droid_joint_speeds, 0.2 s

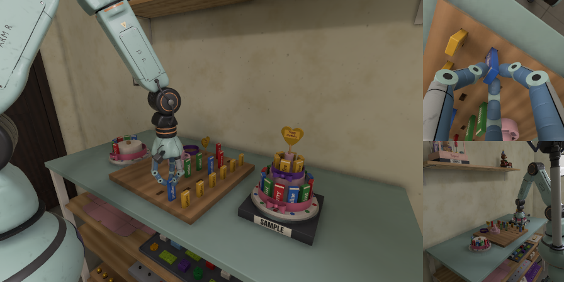R joints 20 19 129 4 27 -112, 343 -125 943, -1 1 -100, 2 100 1, 15, tips 0 -17 147, 13 8 147, -12 8 147. Torso joints 311. Base. Camera -73 -555 1286, 79 51 -34, 55 -84 0

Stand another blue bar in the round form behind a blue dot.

[0.00, 0.00, 0.00, 0.00, 0.00, 0.00, 1.00, 0.000, 0.077, -0.049, -0.091, -0.058, -0.069, 0.090, -0.057, -0.074, 0.000, 0.000, 0.000, 0.00]
